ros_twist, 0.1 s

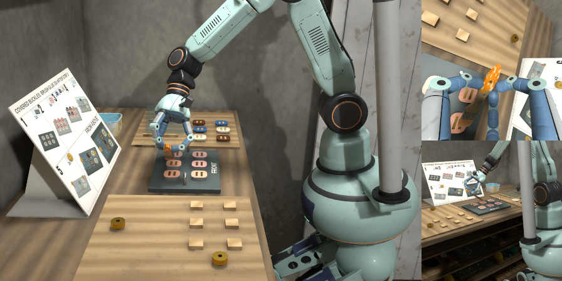R 453 126 111, 19 59 -78, 98 -14 14, 18, tips 0 -24 132, 13 8 129, -8 8 130. Base. Camera 361 1170 539, -3 -93 -36, -100 2 3

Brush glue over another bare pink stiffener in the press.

twist: {linear: {x: 0.011, y: 0.003, z: -0.076}, angular: {x: 0.00, y: 0.00, z: 0.00}}
gripper: {position: 0.002}
thumb: {thumb_x: 0.000, thumb_y: 0.000, thumb_z: 0.000}
index: {index_x: 0.000, index_y: 0.000, index_z: 0.000}
middle: {middle_x: 0.000, middle_y: 0.000, middle_z: 0.000}
cmd_vel: {linear: {x: 0.000, y: 0.000}, angular: {z: 0.00}}
